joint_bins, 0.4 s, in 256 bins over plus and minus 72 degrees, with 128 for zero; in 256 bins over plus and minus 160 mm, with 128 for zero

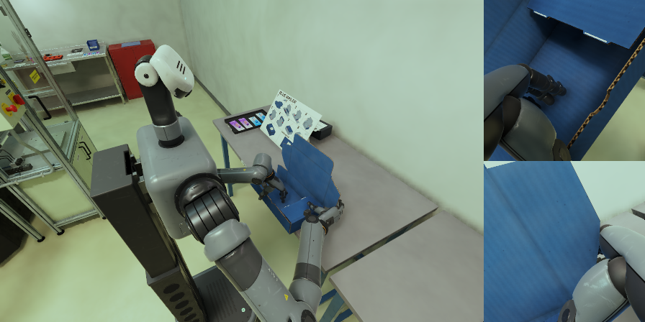R joints 13 54 -45 108 128 18 -7, 570 -111 978, 41 85 -32, 91 -38 17, 96, tips 17 -12 122, 29 106 123, 6 107 125, -18 107 121. L joints 1 13 -41 116 2 -89 26, 413 53 916, -27 9 -96, -91 29 29, 96, tips 18 8 122, 29 -106 123, 6 -107 125, -18 -107 121. Torso joints 790. Base. Camera 23 -527 1737, 30 70 -64, 90 -43 -5

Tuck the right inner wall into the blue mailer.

128 128 128 129 128 128 128 255 128 131 129 128 128 128 128 128 128 128 128 128 122 131 126 135 122 134 130 241 128 127 129 128 129 129 128 130 128 128 130 128 128 128 128 128
